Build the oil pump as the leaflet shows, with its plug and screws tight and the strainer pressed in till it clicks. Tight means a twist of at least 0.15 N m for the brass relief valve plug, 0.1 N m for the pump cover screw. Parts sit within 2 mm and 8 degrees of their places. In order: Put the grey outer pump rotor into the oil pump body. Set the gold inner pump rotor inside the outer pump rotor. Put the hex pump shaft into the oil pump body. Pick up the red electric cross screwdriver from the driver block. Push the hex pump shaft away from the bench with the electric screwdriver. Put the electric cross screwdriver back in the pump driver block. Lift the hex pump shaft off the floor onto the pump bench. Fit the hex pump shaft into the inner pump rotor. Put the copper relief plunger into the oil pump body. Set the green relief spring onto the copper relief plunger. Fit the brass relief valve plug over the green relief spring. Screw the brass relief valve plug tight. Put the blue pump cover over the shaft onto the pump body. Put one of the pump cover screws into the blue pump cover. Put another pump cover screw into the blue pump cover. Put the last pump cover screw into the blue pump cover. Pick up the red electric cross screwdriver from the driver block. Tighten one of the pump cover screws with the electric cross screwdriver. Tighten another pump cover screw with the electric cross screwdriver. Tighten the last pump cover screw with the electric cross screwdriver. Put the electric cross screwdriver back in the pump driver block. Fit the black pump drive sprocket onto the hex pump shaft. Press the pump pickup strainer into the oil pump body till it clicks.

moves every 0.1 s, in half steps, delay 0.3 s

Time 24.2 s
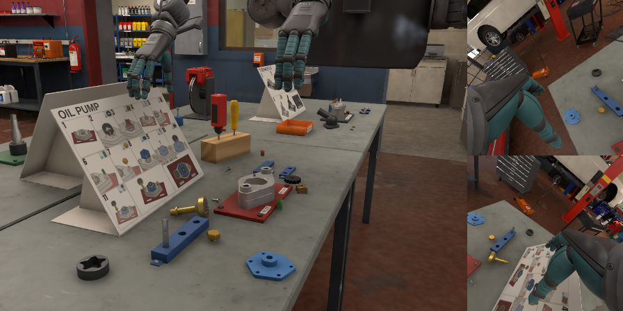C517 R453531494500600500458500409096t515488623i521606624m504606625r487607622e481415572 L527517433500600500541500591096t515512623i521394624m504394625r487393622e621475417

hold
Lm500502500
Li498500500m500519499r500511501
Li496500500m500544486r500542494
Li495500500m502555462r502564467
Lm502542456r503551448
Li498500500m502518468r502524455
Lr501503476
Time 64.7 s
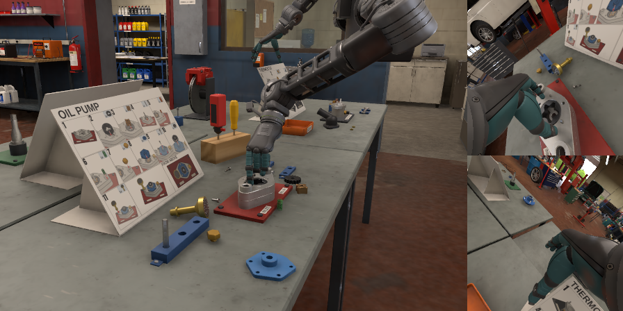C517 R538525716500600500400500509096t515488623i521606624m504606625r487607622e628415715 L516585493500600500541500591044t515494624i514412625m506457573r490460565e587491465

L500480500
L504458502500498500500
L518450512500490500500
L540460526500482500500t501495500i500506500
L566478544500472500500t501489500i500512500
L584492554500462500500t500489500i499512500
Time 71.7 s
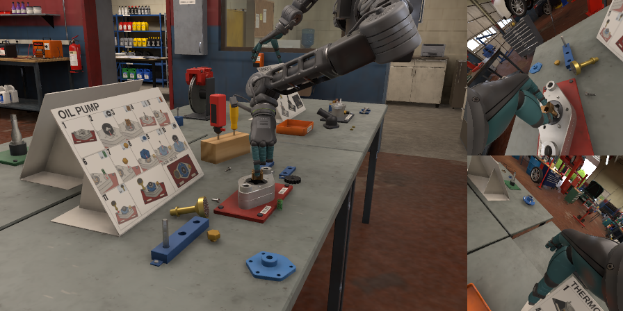C517 R539525716500600500400500509096t515488623i521606624m504606625r487607622e628414715 L517581494500600500502500600007t515469624i516436625m506456563r490458556e582496467

hold
L500502500500502500500
L500506500500504500500
L500508500500506500500
L500508500
L500508500
L500510500
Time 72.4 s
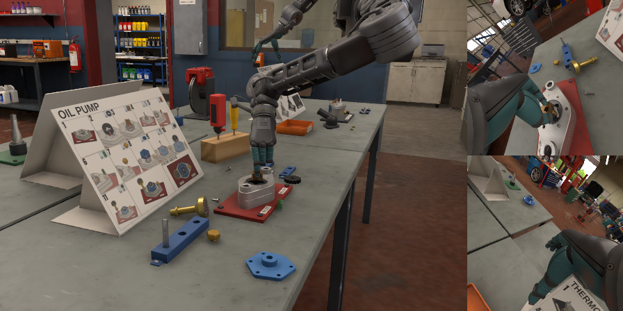C517 R539525716500600500400500509096t515488623i521606624m504606625r487607622e628414715 L517582494500600500503500600007t515469624i516436625m506456563r490458556e582497467

L500508500
hold
hold
hold
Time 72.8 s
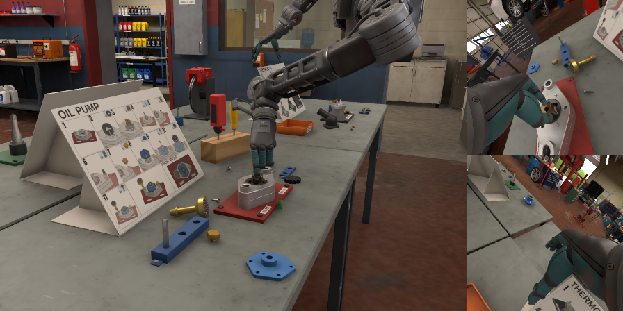C517 R538525716500600500400500509096t515488623i521606624m504606625r487607622e628414715 L517584494500600500505500600007t515468624i516436625m506456563r490458556e582497467

L500500500t501493498i501506498m500499500
Lt500501500i500501500m500500499
Lt500502500i500498500m500501500
Lt500504500i500496500m500501500
Lt500504500i500496500
Lt500505500i500497500m500500504r500501504
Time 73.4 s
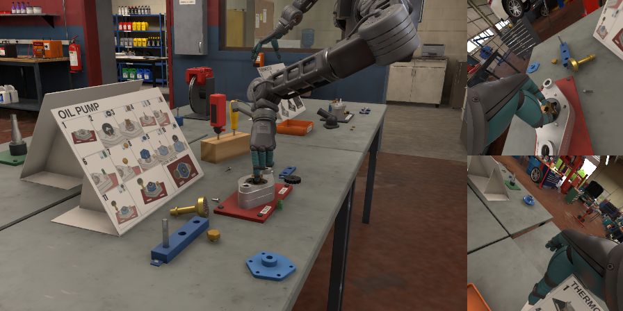C517 R539525716500600500400500509096t515488623i521606624m504606625r487607622e628414715 L517585494500600500505500600009t515470624i516435625m506456563r490458556e582497467

Lt500504500m500500506r500502506
Li499499500m500500506r500502507
Lm500500506r500501506
Lm500500506
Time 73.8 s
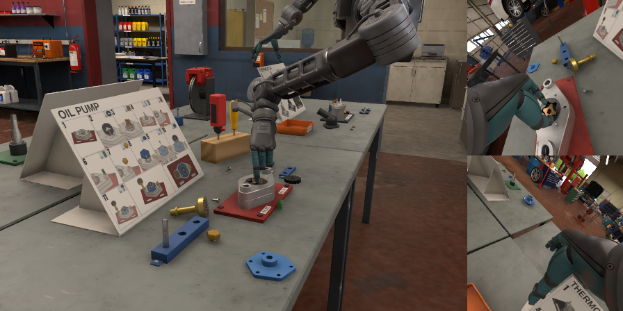C517 R539525716500600500400500509096t515488623i521606624m504606625r487607622e628414715 L517585494500600500505500600016t515475624i516431625m506457565r490458558e582497467

hold
Lr500500501
hold
L500496500
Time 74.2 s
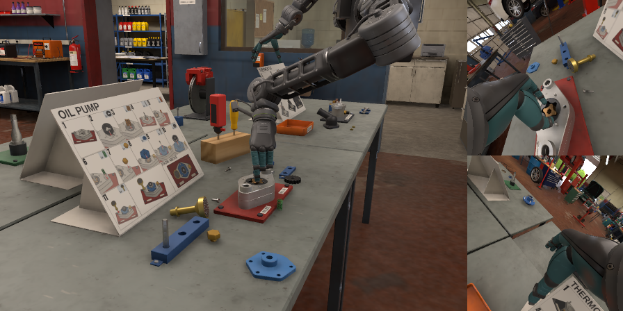C517 R538525716500600500400500509096t515488623i521606624m504606625r487607622e628414715 L517585494500600500505500600018t515476624i515430625m506457573r490460565e582497467

L498480498
L494462490500504500500
L476460462500514500500t500501500
L458472434500524500500t500496500i500504500
L444482412500532500500t501497500i501503500
